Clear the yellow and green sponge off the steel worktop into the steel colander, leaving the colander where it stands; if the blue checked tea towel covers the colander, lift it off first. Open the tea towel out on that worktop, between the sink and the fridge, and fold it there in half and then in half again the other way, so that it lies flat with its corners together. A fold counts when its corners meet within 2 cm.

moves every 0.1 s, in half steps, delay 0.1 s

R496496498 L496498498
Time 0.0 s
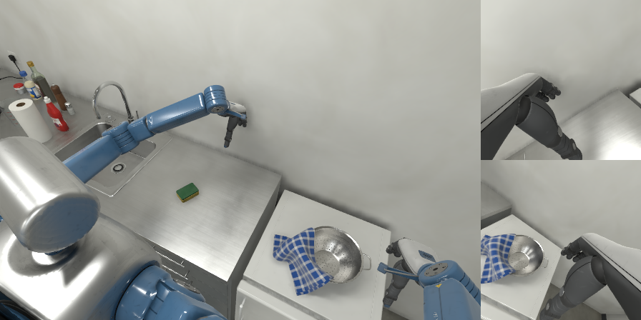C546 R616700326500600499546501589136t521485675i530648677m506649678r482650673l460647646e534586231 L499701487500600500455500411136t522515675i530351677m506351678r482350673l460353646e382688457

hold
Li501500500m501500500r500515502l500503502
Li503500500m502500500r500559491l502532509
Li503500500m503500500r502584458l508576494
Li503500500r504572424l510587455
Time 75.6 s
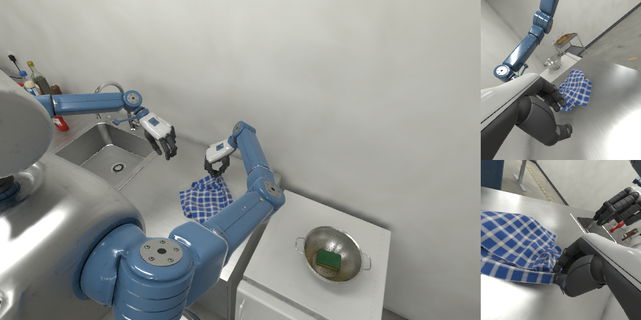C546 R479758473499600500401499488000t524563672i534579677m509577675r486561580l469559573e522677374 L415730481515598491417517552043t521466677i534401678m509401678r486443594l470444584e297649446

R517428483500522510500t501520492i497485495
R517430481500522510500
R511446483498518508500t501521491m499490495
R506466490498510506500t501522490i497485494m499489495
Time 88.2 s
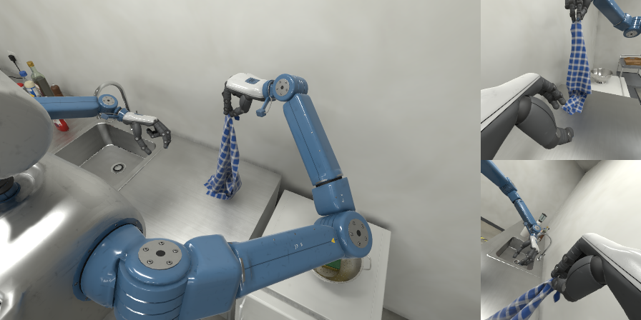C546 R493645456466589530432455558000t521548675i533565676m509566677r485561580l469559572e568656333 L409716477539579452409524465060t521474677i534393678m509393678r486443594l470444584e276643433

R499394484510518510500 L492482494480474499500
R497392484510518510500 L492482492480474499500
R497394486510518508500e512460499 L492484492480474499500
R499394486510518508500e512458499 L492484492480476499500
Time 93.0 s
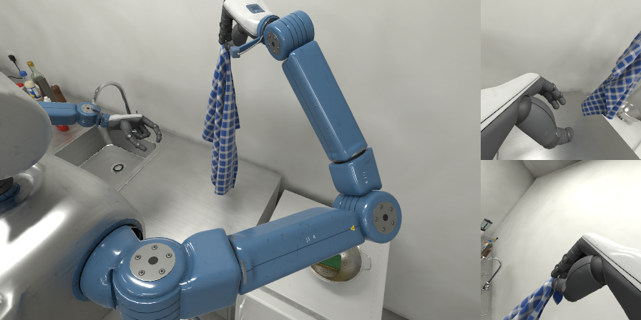C546 R491584452469574559465433566000t521548675i533565676m509566677r485561580l469559572e574632333 L405707474565557451440500420060t521474677i534393678m509393678r486443594l470444584e263634421

hold
hold
hold
hold
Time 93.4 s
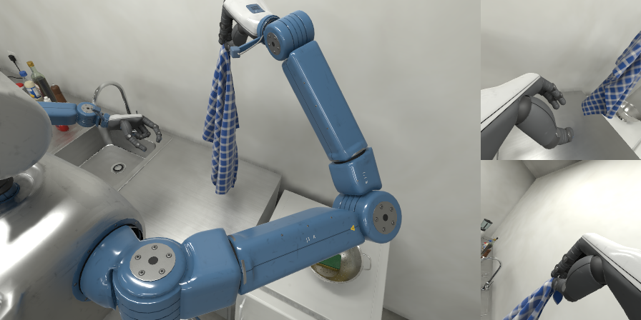C546 R491584452469574559465433566000t521548675i533565676m509566677r485561580l469559572e574632333 L405707474565557451440500420060t521474677i534393678m509393678r486443594l470444584e263634421

hold
hold
hold
hold
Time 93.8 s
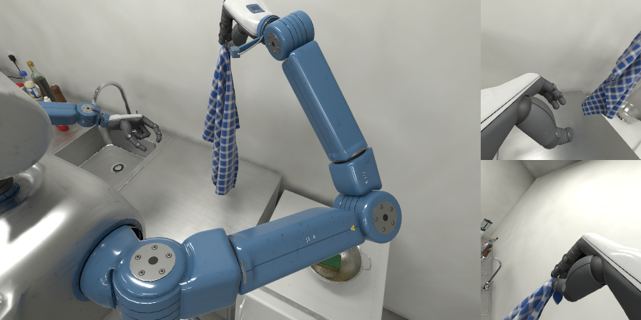C546 R491584452469574559465433566000t521548675i533565676m509566677r485561580l469559572e574632333 L405707474565557451440500420060t521474677i534393678m509393678r486443594l470444584e263634421

hold
R502496498502506500500 L500496492500498500500
R502494500504514500500 L501496488500498498500
R502492502506522500500 L501494484500496498500
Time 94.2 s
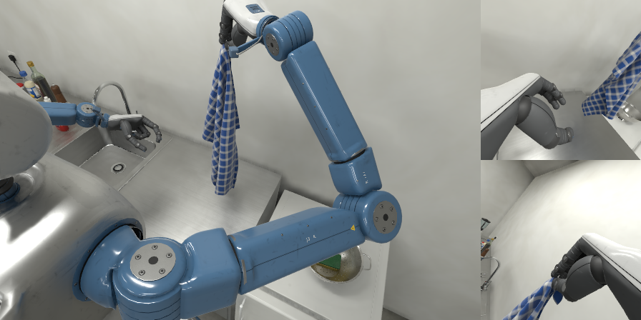C546 R492584453471574561468432567000t521548675i533565676m509566677r485561580l469559572e574632333 L405706473566557451441500419060t521474677i534393678m509393678r486443594l470444584e262633421

R500490504506530500500 L501494482500496498500
R502490506508534498500 L501494480500496498500
R502490508510536498500 L501494480498496498500
R502490508510536498500 L503492478498494498500
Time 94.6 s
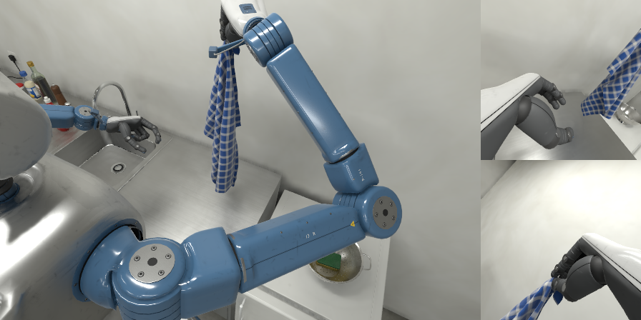C546 R493582455485571569481430569000t521548675i533565676m509566677r485561580l469559572e573630335 L406706470568556453443500418060t521474677i534393678m509393678r486443594l470444584e261633419

R502488510508536498500e484488541 L503492480498494498500
R500488510508536498500e480486547 L503494478498496498500
R502490510508536498500e474482551 L501494478500496498500
R500490510508536498500 L501492478500496498500
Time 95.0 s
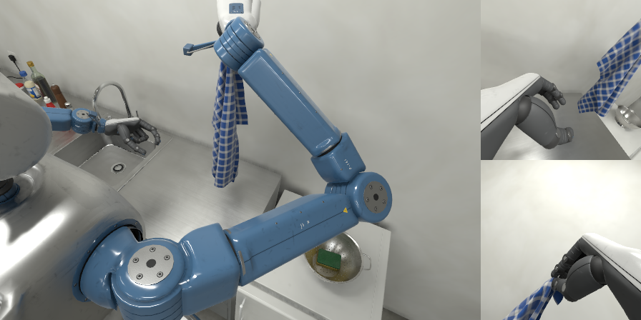C546 R494580459504567575499425567000t521548675i533565676m509566677r485561580l469559572e570628342 L406705467571554455446500416060t521474677i534393678m509393678r486443594l470444584e259632417

R502490510508538498500 L501492478498496498500
R502490510508538498500 L503494478498496498500
R501488512508536498500 L503494478500494498500
R501490514508536498500 L503494478500494498500
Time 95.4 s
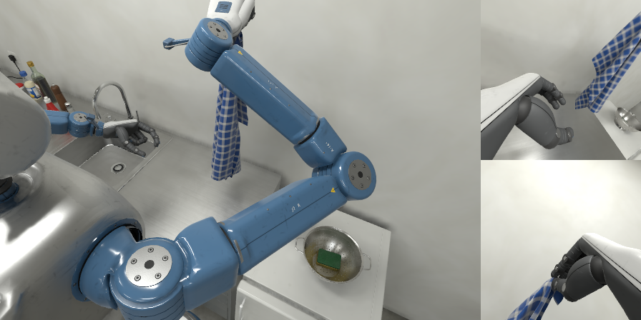C546 R496578462524562575515421560000t521548675i533565676m509566677r485561580l469559572e564624354 L407704463573553457449500414060t521474677i534393678m509393678r486443594l470444584e258630415

R503490514508538498500 L503492478498496498500
R503490514508538498500 L501492478498496496500
R503488512508538498500e452466552 L501494480498496498500
R503490512506536498500e456466550 L501496480500496498500
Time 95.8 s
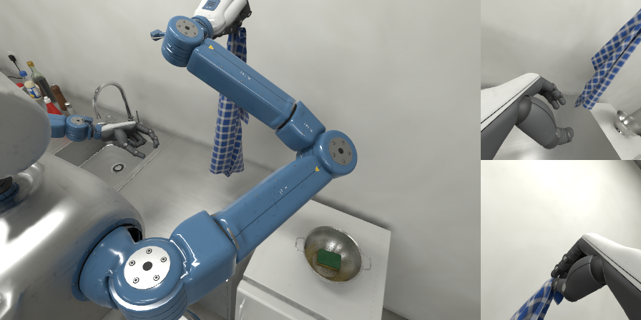C546 R498576466546556569530417548000t521548675i533565676m509566677r485561580l469559572e553617368 L407703459576551459453499412060t521474677i534393678m509393678r486443594l470444584e256629412

R503490512506532498500e456468544 L503492482500496498500
R502494508504526498500e464480536 L501496484
R502494504504518498500 L502494490500498498500
hold
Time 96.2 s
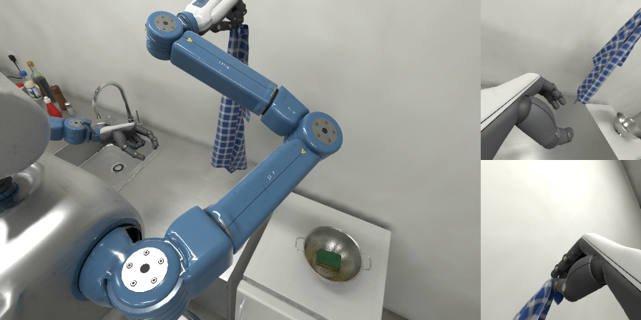C546 R498574468558554561537416539000t521549675i533565676m509566677r485561580l469559572e547613374 L407702456577550461455500411060t521474677i534393678m509393678r486443594l470444584e255628412

hold
hold
hold
R500496496500502500500 L500498496
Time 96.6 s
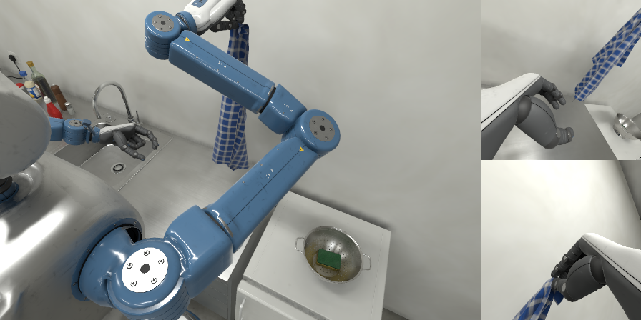C546 R499574468559553560537415538000t521549675i533565676m509566677r485561580l469559572e545612376 L407702456577550461455500411060t521474677i534393678m509393678r486443594l470444584e255629411

hold
R500498496500500500500
hold
hold
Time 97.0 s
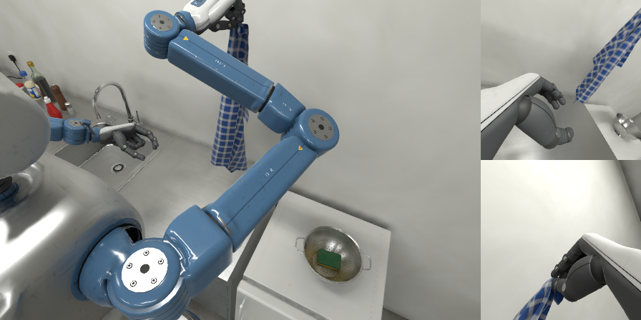C546 R498574468560553560537415538000t521549675i533565676m509566677r485561580l469559572e545612376 L407702456578550461455500411060t521474677i534393678m509393678r486443594l470444584e255629411

hold
hold
hold
hold
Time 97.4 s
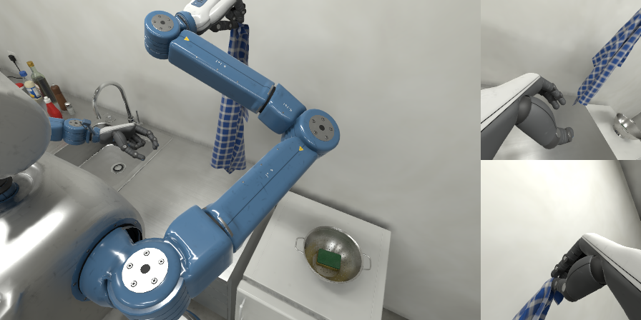C546 R499574468560553560537415538000t521549675i533565676m509566677r485561580l469559572e545612376 L408701456577550461455500411060t521474677i534393678m509393678r486443594l470444584e255629411

hold
hold
hold
hold
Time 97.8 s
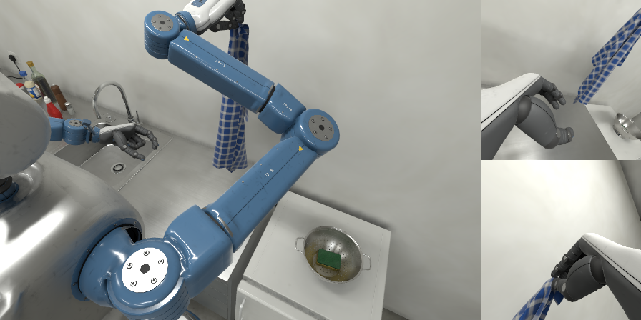C546 R498574468560553560537415538000t521549675i533565676m509566677r485561580l469559572e545612376 L407702456578550461455500411060t521474677i534393678m509393678r486443594l470444584e255629411

hold
hold
hold
hold
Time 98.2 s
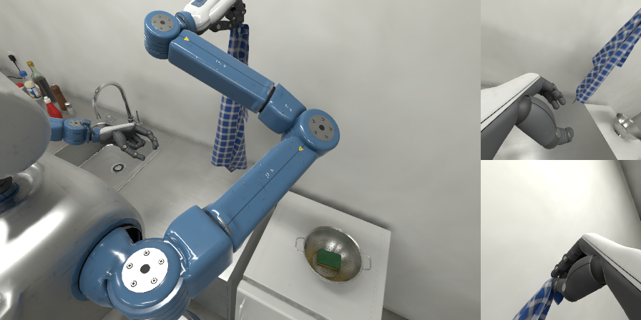C546 R499574468560553560537415538000t521549675i533565676m509566677r485561580l469559572e545612376 L407702456578550461455500411060t521474677i534393678m509393678r486443594l470444584e255629411

hold
hold
hold
hold
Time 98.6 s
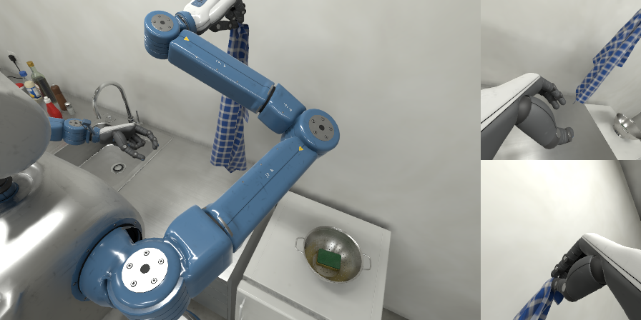C546 R499574468560553560537415538000t521549675i533565676m509566677r485561580l469559572e545612376 L407702456578550461455500411060t521474677i534393678m509393678r486443594l470444584e255629411

hold
hold
hold
hold
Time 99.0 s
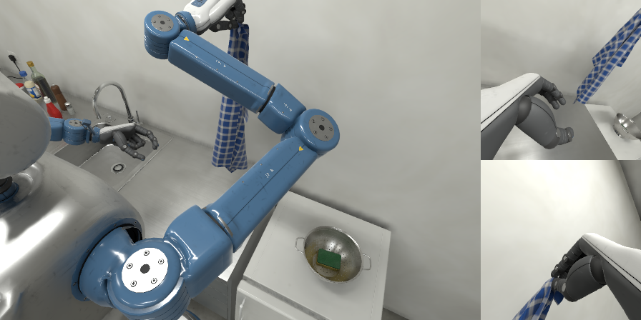C546 R499574468560553560537415538000t521549675i533565676m509566677r485561580l469559572e545612376 L407702456578550461455500411060t521474677i534393678m509393678r486443594l470444584e255629411

hold
hold
hold
hold
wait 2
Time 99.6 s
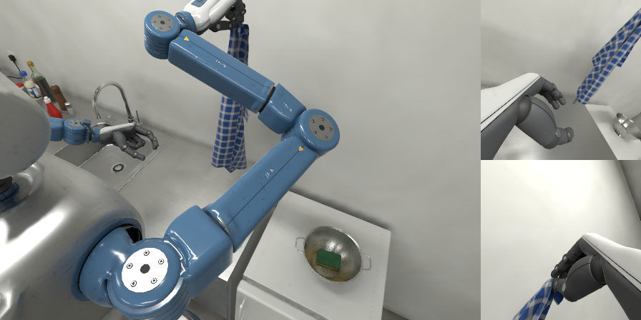C546 R499574468560553560537415538000t521549675i533565676m509566677r485561580l469559572e545612376 L407702456578550461455500411060t521474677i534393678m509393678r486443594l470444584e255629411

hold
hold
hold
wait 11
Le500512498
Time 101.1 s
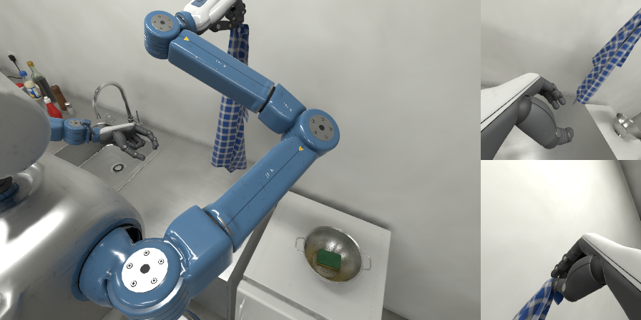C546 R499574468560553560537415538000t521549675i533565676m509566677r485561580l469559572e545612376 L407702456578550461455500411060t521474677i534393678m509393678r486443594l470444584e255629411

hold
hold
Le502512500
hold
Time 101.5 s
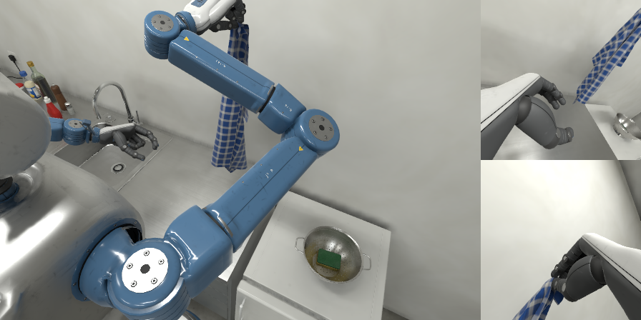C546 R499574468560553560537415538000t521549675i533565676m509566677r485561580l469559572e545612376 L407702456577550461455500411060t521474677i534393678m509393678r486443594l470444584e254630411

Le502518498
hold
hold
Le502512500
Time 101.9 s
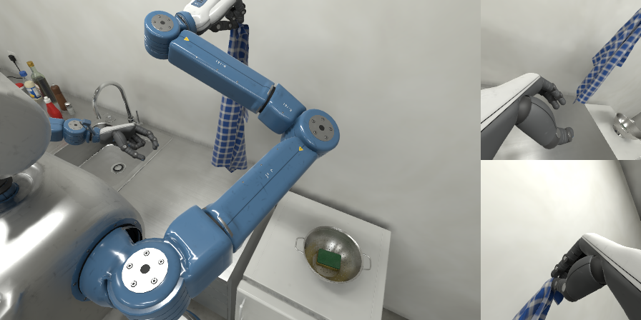C546 R499574468560553560537415538000t521549675i533565676m509566677r485561580l469559572e545612376 L407702456577550461455500411060t521474677i534393678m509393678r486443594l470444584e254631410

hold
Le500518496
hold
Le500522494
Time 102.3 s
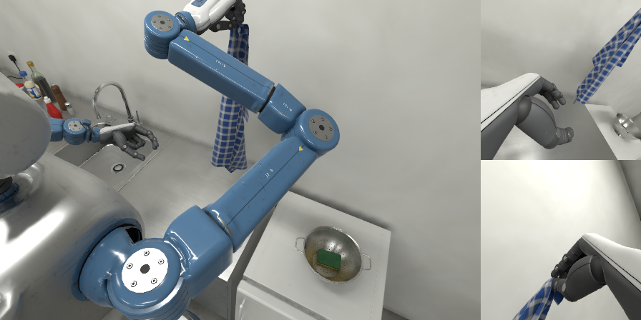C546 R498574468560553560537415538000t521549675i533565676m509566677r485561580l469559572e545612376 L408701456578550461455500411060t521474677i534393678m509393678r486443594l470444584e254633409

hold
Le502520496
hold
Le502524494
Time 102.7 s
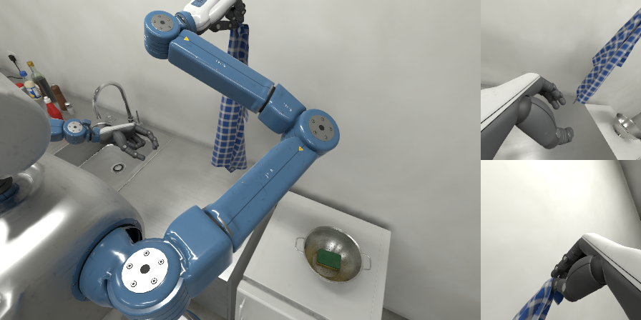C546 R499574468560553560537415538000t521549675i533565676m509566677r485561580l469559572e545612376 L408701456577550461455500411060t521474677i534393678m509393678r486443594l470444584e253635408

Le500530490
hold
Le502528492
Le499532488
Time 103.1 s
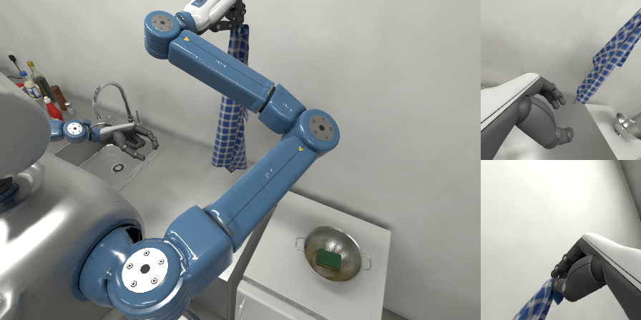C546 R499574468560553560537415538000t521549675i533565676m509566677r485561580l469559572e545612376 L407702456577550461455500411060t521474677i534393678m509393678r486443594l470444584e253638406

Le499536486
Le501542484
Le501544482
Le503546482
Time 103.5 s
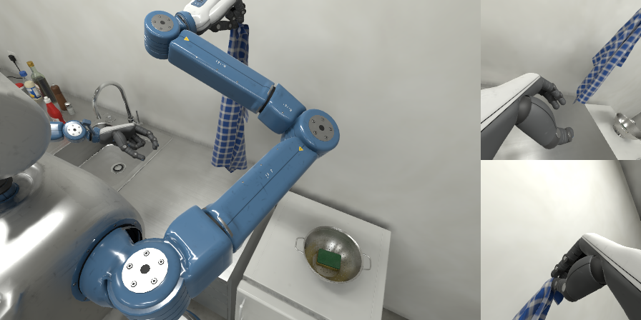C546 R499574468560553560537415538000t521549675i533565676m509566677r485561580l469559572e545612376 L408702456577550461455500411060t521474677i534393678m509393678r486443594l470444584e252644402

hold
L500498496
hold
hold
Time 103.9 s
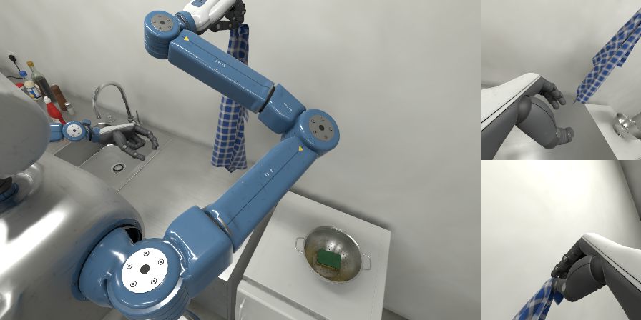C546 R498574468560553560537415538000t521549675i533565676m509566677r485561580l469559572e545612376 L407702456577550461455500411060t521474677i534393678m509393678r486443594l470444584e252647401

L510504496500494504500t500501500i500499500m500499500e506504510
L518504495500490506500t500502500i500498500m500498500e511490523
L522500491500490504500e511490523
L520500489500492504500e508512510
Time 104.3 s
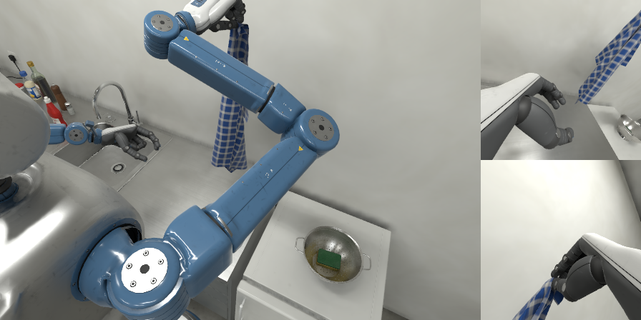C546 R498574468560553560537415538000t521549675i533565676m509566677r485561580l469559572e545612376 L410703456578551464459499409063t521475677i534392678m509391678r486443594l470444584e253645403

L520502491500490504500e510534500
L520502495502490502500e510548494
L520502493502490502500e514558489
L518504493500488504500e515564485
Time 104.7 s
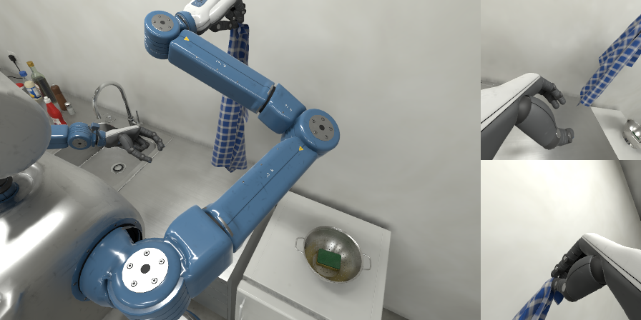C546 R498574468560553560537415538000t521549675i533565676m509566677r485561580l469559572e545612376 L414704456579553470466498406064t521476677i534391678m509391678r486443594l470444584e255653403

L528504495500484506500e525588479
L544510492500478508500e543618478
L554512489500472510500e561628483
L558512489503470512500e577630486
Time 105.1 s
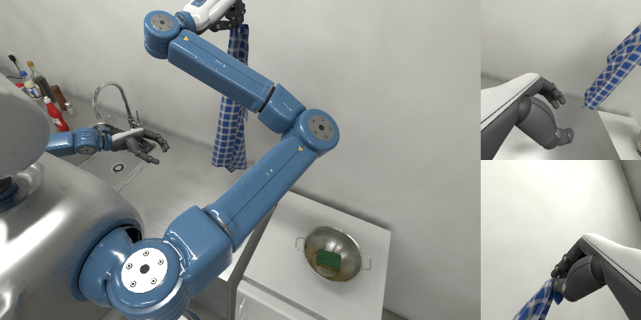C546 R498574468560553560537415538000t521549675i533565676m509566677r485561580l469559572e545612376 L421706456580557480478496402064t521476677i534391678m509391678r486443594l470444584e259667399

L560512491503470512500e593634486
L562514489501470512500
L561514487501470512500
L564516489503470512500
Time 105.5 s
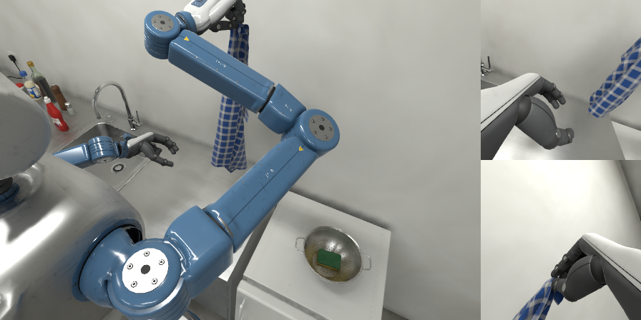C546 R499574468560553560537415538000t521549675i533565676m509566677r485561580l469559572e545612376 L433710456578563498501496400064t521476677i534391678m509391678r486443594l470444584e277695395

L568516489501470512500
L567516487501470514500e648584493
L567516487501470514500e646568495
L564516489501472512500e640554493
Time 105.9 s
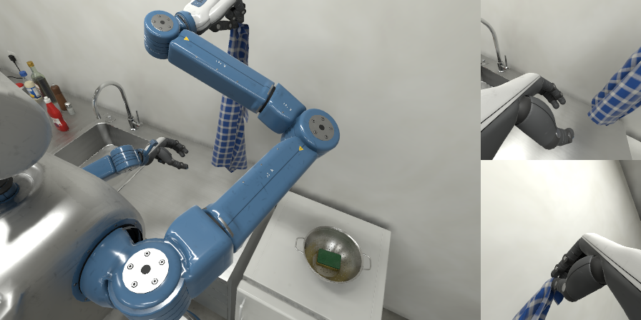C546 R499574468560553560538415538000t521549675i533565676m509566677r485561580l469559572e545612376 L445713456570569516525497403064t521476677i534391678m509391678r486443594l470444584e306717391

L560514489501474512500e628542494
L546510490500480510500
L530506491500488506500
L514504493500494504500
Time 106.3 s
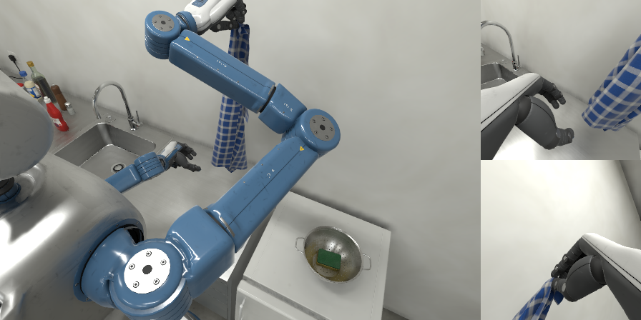C546 R499574468560553560538415538000t521549675i533565676m509566677r485561580l469559572e544611376 L456716455562573528541500409064t521476677i534391678m509391678r486443594l470444584e331726389

hold
L500498498
hold
hold
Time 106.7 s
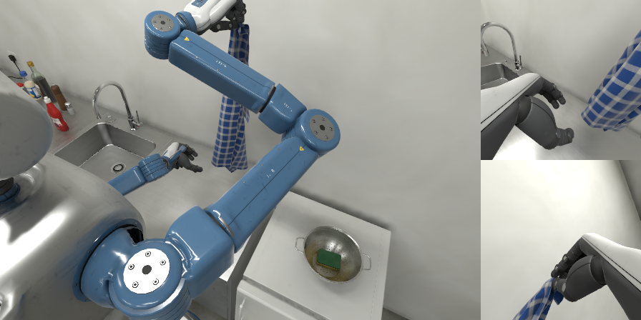C546 R499574468560553560537415538000t521549675i533565676m509566677r485561580l469559572e545612376 L456717455560574529543500410064t521476677i534391678m509391678r486443594l470444584e335727388

hold
hold
hold
hold
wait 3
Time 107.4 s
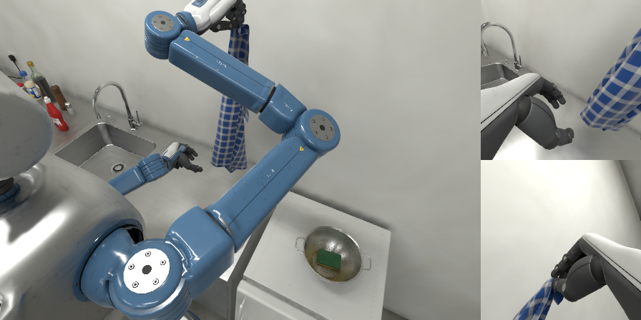C546 R499574468560553560537415538000t521549675i533565676m509566677r485561580l469559572e545612376 L457717455560574529543500410064t521476677i534391678m509391678r486443594l470444584e335727389

L514498501500496500500t500503500i500497500m500497500
L528498505500492500500t500506500i500494500m500494500
L540500506500490500500
L544500506500490500500
